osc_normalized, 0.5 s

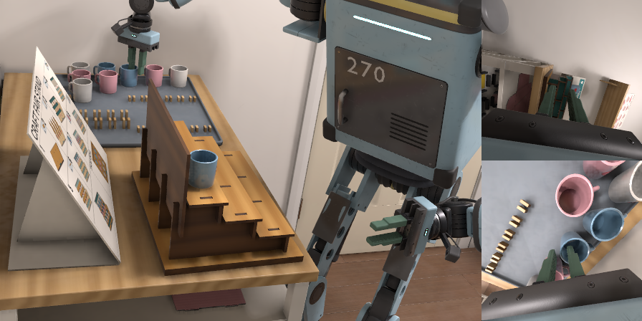R 84 -781 61, 1 -4 -100, 23 -97 4, 22. L 309 138 58, 90 -43 1, -1 0 100, 24. Base. Camera 1331 519 724, -72 -51 -46, -62 77 12

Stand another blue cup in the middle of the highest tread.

[0.000, 0.000, -0.038, -0.012, 0.007, 0.001, 1.00, 0.000, 0.000, 0.000, 0.000, 0.000, 0.000, 0.56, 0.000, 0.000, 0.000]
